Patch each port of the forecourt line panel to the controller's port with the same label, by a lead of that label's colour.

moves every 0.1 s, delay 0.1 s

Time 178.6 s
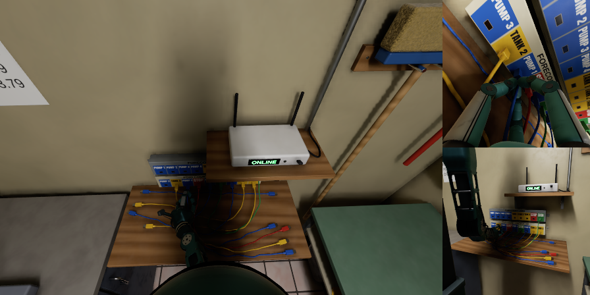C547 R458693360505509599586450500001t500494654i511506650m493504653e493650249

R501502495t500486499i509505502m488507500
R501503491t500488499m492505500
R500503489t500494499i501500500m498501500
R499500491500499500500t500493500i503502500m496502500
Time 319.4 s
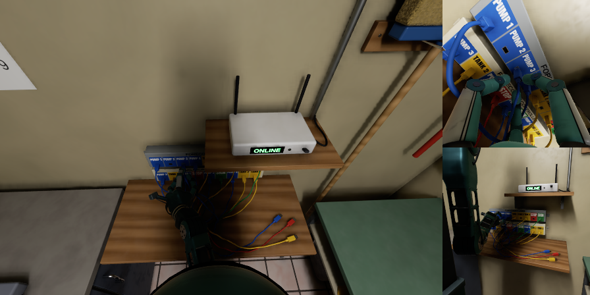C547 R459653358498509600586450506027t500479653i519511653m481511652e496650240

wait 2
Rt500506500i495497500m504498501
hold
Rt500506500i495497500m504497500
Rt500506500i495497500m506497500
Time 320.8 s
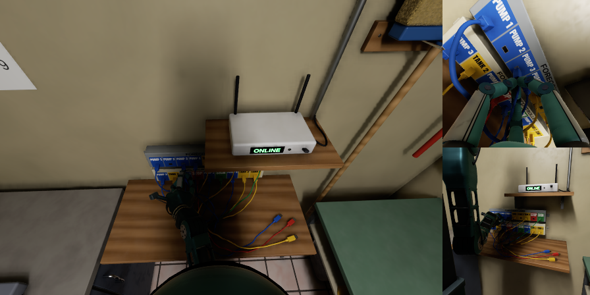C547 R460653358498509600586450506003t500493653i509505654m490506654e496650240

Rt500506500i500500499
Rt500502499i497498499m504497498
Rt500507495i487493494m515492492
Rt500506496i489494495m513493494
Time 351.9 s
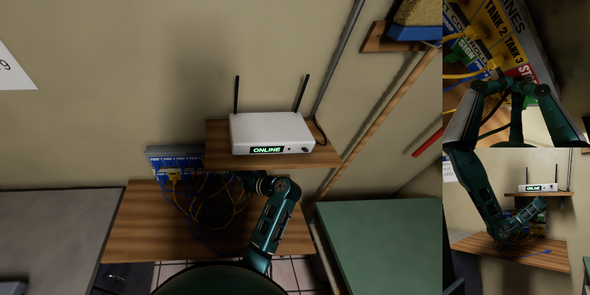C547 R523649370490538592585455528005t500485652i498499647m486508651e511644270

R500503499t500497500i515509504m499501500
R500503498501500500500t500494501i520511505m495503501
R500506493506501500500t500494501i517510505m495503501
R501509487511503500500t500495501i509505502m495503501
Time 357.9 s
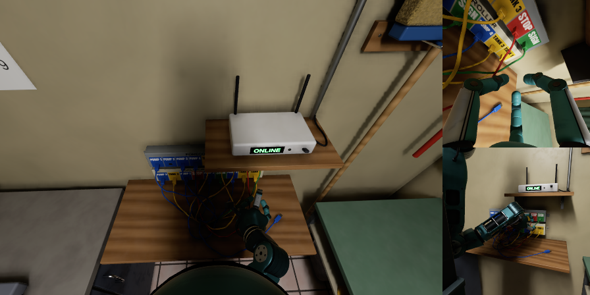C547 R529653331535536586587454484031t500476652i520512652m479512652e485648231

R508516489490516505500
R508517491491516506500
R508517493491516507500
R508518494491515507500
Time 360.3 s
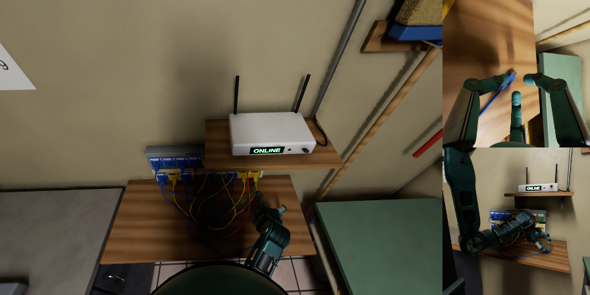C547 R553684329558571541579465449031t500476652i520512652m479512652e495650243

R502515502
R501510501
R501505501t500502500i498499500m502499500
R500503500t500505500i496498500m504498500
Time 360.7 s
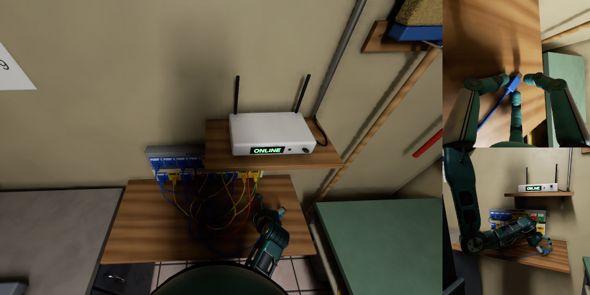C547 R554689330558571541579465449030t500477652i520512652m479512652e496650244

R500504500
Rt500504500i496498500m504498500
R500503500t500504500i496498500m504498500
Rt500504500i496498500m504498500
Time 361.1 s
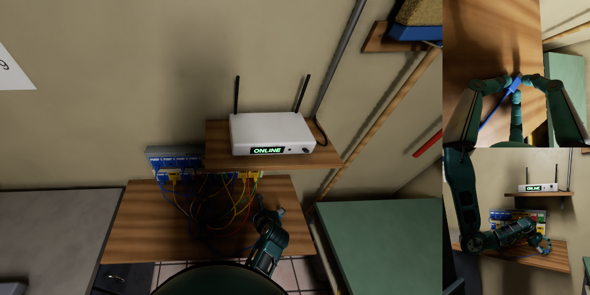C547 R554690330558571541579465449020t500482652i516509652m483510652e496650244

Rt500499500i496498500m499500500
Ri496498500
Ri496498500
Ri496498500
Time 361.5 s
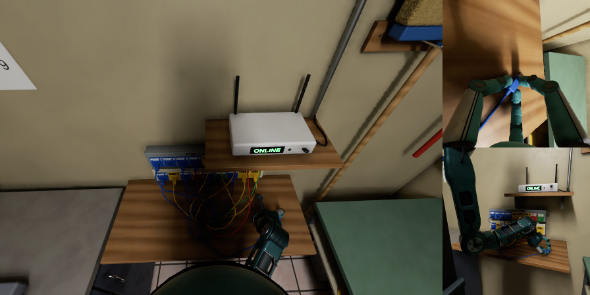C547 R554690330558571541579465449016t500483652i512507652m484509652e496650244

Ri496498500
Ri496498500
Ri496497500
Ri499499499m501500500
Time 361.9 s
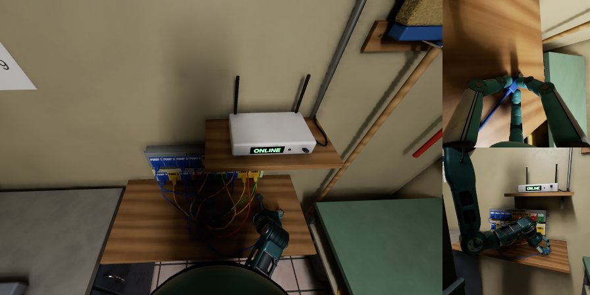C547 R554690330558571541579465449013t500483652i508504653m484509652e496650244

Rt500503499i495497496m505497498
Rt500505498i493496495m507496497
R500500500
R500498500
R500493500t500505498m507496497
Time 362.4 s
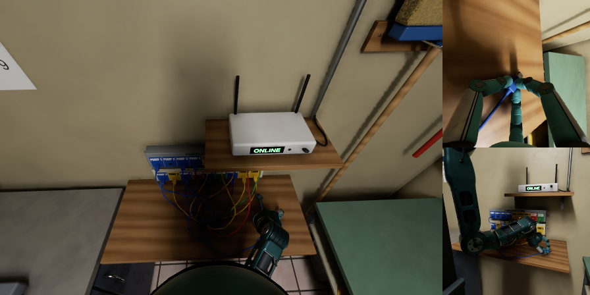C547 R554690330558571541579465449010t500483652i505503651m485509652e496650244

R500489500t500506498m507496496
R500485500i497498499m507495496
R500486500i498499499m507495496
R500488500t500506497
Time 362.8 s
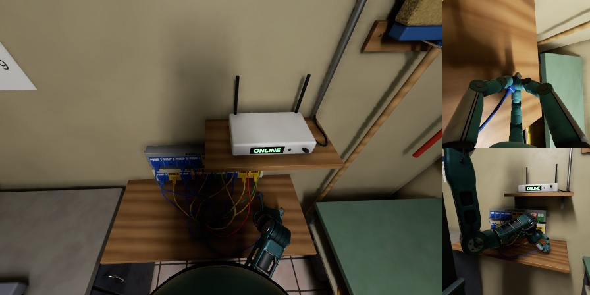C547 R554685330558571541579465449008t500484652i503502650m485508651e496650244

R500492501m507495496
hold
R500500500m507495496
Rm507494496
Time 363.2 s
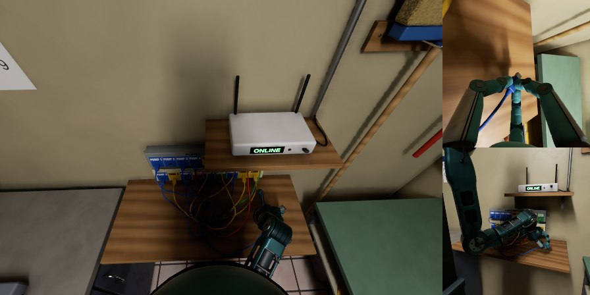C547 R554682330558571541579465449008t500484652i503502650m485508651e497650245

Rm506494496
R500500500t500508496i497498498m508493495
R499498500t500512494i492495495m514490492
R497494499501501499500i491494494m514489491
R489483497503503496500t500512494m514489491
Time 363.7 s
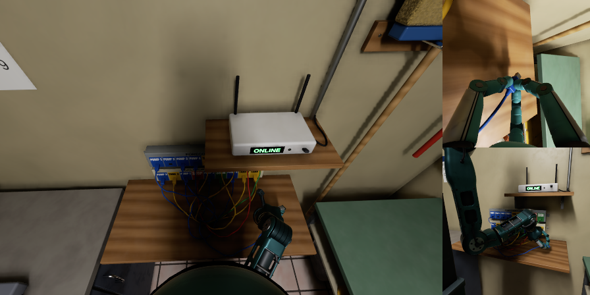C547 R554681330558571541579465449007t500484651i503501650m486508651e497650245

R480472495504505494500i492495495m514489491
R470465494505506492500t500513494i493496496m514489491
R464464496505504492500m514488491
R460466499505502492500m514488491
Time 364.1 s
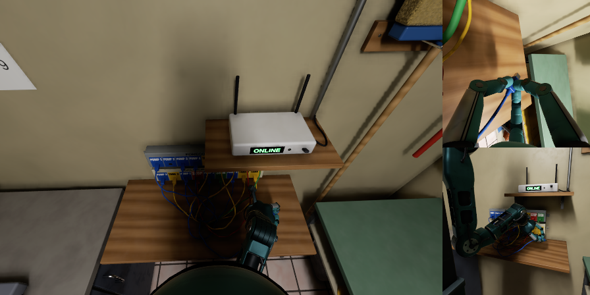C547 R545669328567563540572461442006t500485651i502501650m486508651e493650239

R459469501505500493500t499515492i491494494m516487489
R456471503505498493500t499516491i489493492m518485487
R454473505504496494500t499513493i494496496m514488491
R453475506504494495500t499515492i492495494m516486489
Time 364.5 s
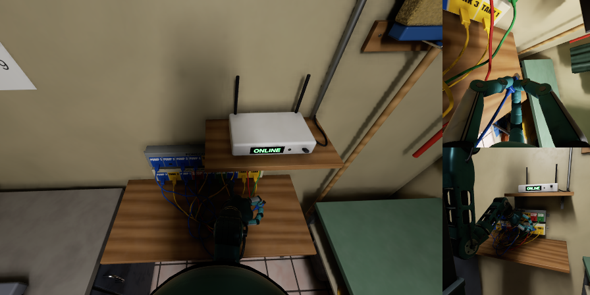C547 R528655329572553545568458440005t500485651i502501650m486508651e494649234

R452478508504493496500t499514493i493495495m514487490
R452481509503492496500t499513493i494496496m513487490
R451482510502490497500t499513493i495496497m513487491
R451484511502488498500t499514493i494496496m514486490
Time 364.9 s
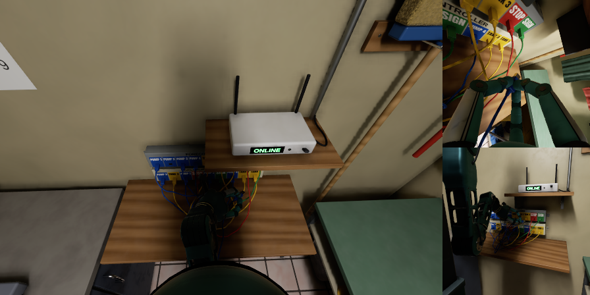C547 R508645332570546555571457445006t500485651i502501650m486508651e496650238

R451486512502487498500t499513493i495497497m513487491
R450489512502486498500t499513493m513486491
R450491513502485499500t499514492m513486490
R450495513501483500500t499514492i496497497m514486490
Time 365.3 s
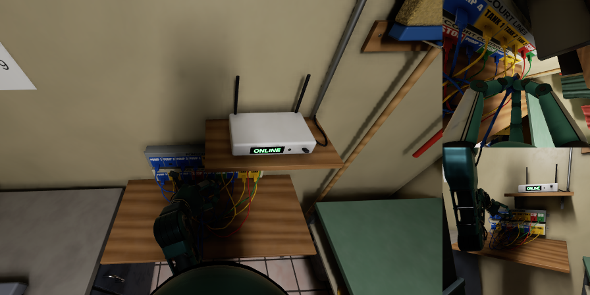C547 R487639338560542568579456457006t500485651i502501650m486508651e493650246

R452497514500482500500t499514492m514486490
R455501514500482500500t499514492i495496497m515485489
R458503514500482501500t499515492m515485489
R461507513499481501500t499515492i495497497m515485489
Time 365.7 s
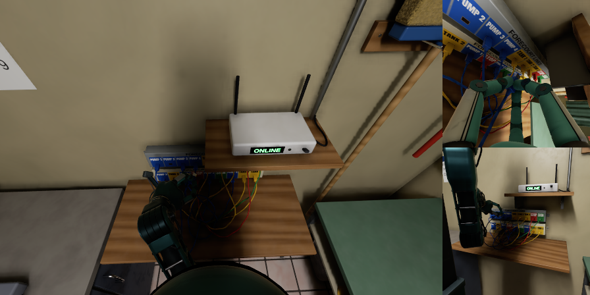C547 R467638344542542581587456478006t500485651i502501650m486508651e489649252

R464510513498481501500t499516491i493495495m517483487
R468514514498481501500t499518490i491494494m519482485
R471517515497482502500t499519489i490494493m520482484
R476521518497483501500t499519489m520482484
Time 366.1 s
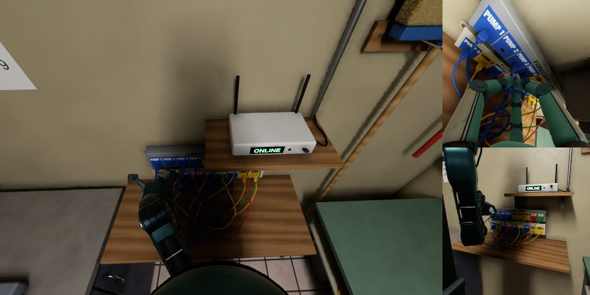C547 R452642350519544588590457502005t500485651i502501650m486508651e487649255

R482521520497485501500t499519489i491494494m520481484
R490517516498490501500t499519489i491494494m520481484
R496510510499495501500t499520488i491494494m520481484
R499504505500498500500t499515492i499498499m514484489
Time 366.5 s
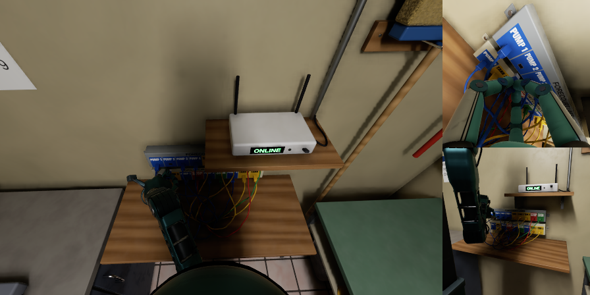C547 R445650357503547588589458520005t500485651i502501650m486508651e487648258

Rt499514492i499499499m514484489
Rt499515492m514484489
Rt499515492m514484489
Rt499515492m514484489
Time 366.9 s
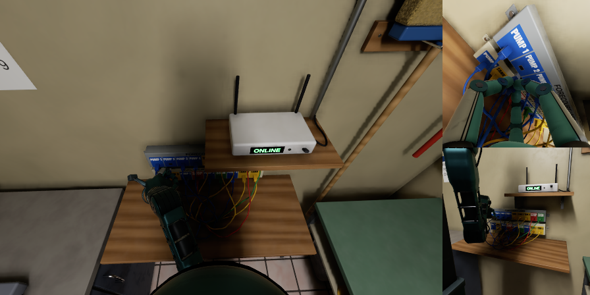C547 R445650358502547588588458520006t500485651i502501650m486508651e487648259

R499502503499500500500t499515492m514484489
R499502506499501500500t499515492m514484489
R499501511498502501500t499515492i498498499m514484489
R498501514498502501500t499515492m514484489
R499501514t499515492m514484489
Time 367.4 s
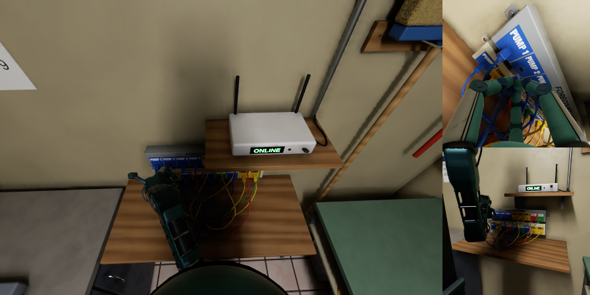C547 R445650360503549587589459520006t500485651i502501650m486508651e485647262

R500502511t499515492m514484489
R500501508t499515492m514484489
R500501505t499515492m514484489
Rt499516491i497498499m515483488
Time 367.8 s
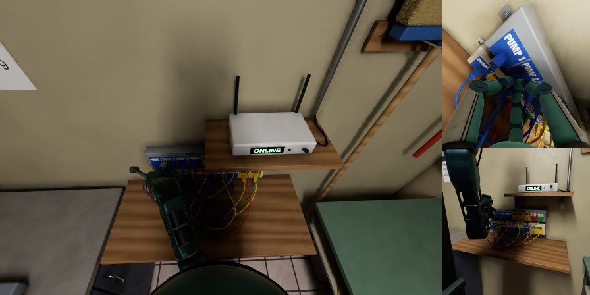C547 R445650365504550587589459519006t500485651i503502650m486508651e484646266

Rt499517490i495496497m517482486
Rt499519489i493495496m519481484
R500502503t499520488i492495495m520480483
Rt499519489i492495495m520480484
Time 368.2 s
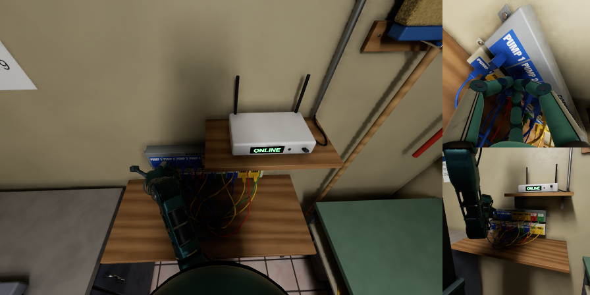C547 R445650365503550587589459520006t500485651i502501650m486508651e484646266

Rt499518489m518481484
Rt499518490i493495496m518481485
R500502505t499518489m519481484
R500502507t499518489m519480484
R500503509t499518489i493495496m519480484
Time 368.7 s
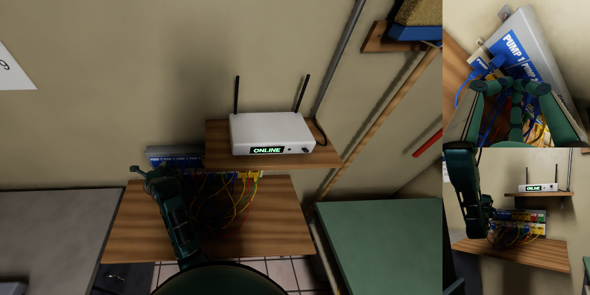C547 R445650366503549587589459520005t500485651i502501650m486508651e484646267

R499503510t499518489i494496496m518481485
R499503511t499519489i494496496m518481485
R500503511t499519489m518480485
Rt499518490i495496497m518480485
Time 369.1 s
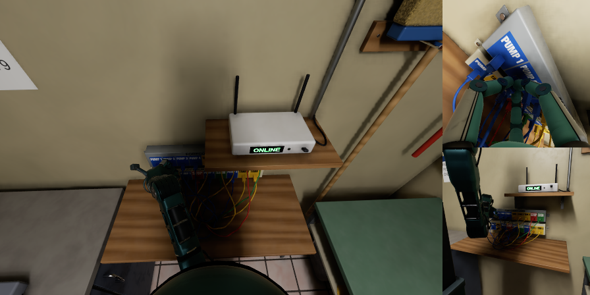C547 R444650367504550587589459520005t500485650i502501649m486508650e483645269

Rt499518489m518480485
Rt499518489m518480485
Rt499519490i495497498m518480486
Rt499514493i497497499m514485490
R500504505t500505498i499499499m505494497
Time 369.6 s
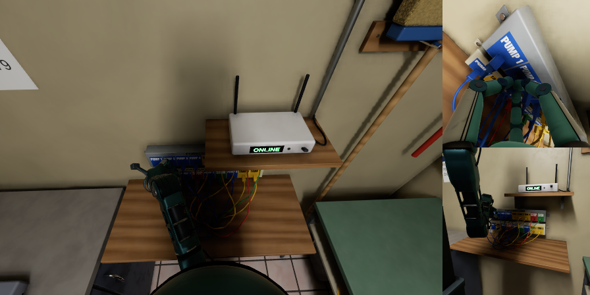C547 R444650368503550587589459520005t500485650i502501649m486508650e483645270

R500504500t500499500i501500500m499500500
R500503498i501501500
R500503497501500500500t500499500i502501500m499501500
R501506492508499500500t500498500i503502500m499501500
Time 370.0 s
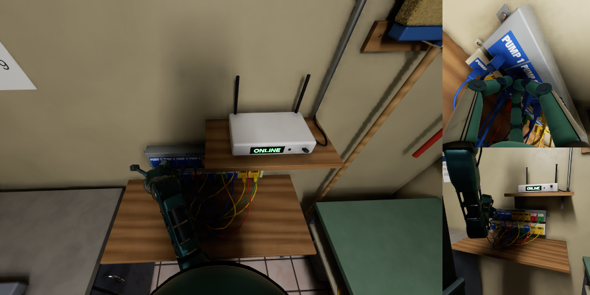C547 R445650366504550587589459520008t500483651i503501649m485509651e484646266

R502509487516497499500t500498499i503502500m498501499
R503511483520496498500t500498499
R503511483520496498500t500500502i504502503m499500502
R502511487520496498500i504502502
